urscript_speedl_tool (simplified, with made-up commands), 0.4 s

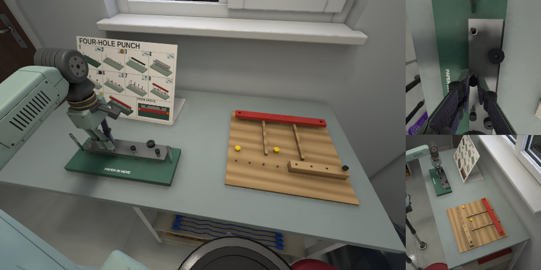R -297 417 363, 0 100 -1, 15 1 99, 12. Base. Camera 504, 0 73 69, 100 0 0

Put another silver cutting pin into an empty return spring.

speedl(in_tool([0.000, 0.000, 0.002, 0.00, 0.00, 0.00]), a=5)
rq_move(205)
set_base([0.000, 0.000, 0.000])
